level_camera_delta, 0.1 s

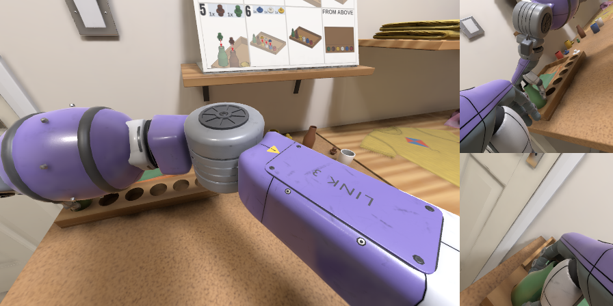R -369 310 253, -4 99 13, -53 -13 84, 34, tips 16 20 124, 25 69 125, 6 69 126, -10 43 55. L -455 272 69, 16 94 30, -44 34 -83, 51, tips 15 -14 124, 21 -80 125, 4 -80 125, -13 -81 122. Base. Head -17 36. Camera 369, 0 59 81, 100 0 0

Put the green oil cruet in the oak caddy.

R500501500500500500501t500499500i500501500m500501500r500500501 L500500500500500500499t500500500i500501500m500501500r500501500
